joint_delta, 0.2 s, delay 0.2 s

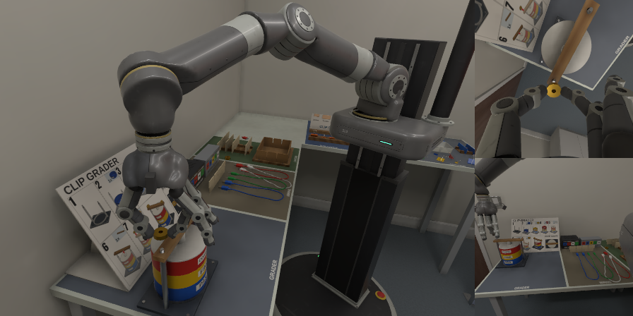R joints 22 66 39 51 -62 86 -160, 793 -86 237, 0 0 -100, -80 60 0, 24, tips 0 -25 175, 30 105 172, 0 22 177, -30 95 176. Torso joints 870. Base. Camera 1002 323 601, -65 -64 -42, -72 69 5

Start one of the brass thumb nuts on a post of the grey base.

R500503499499500497501485t500510496i500504497m500484495r500500500 B500500500
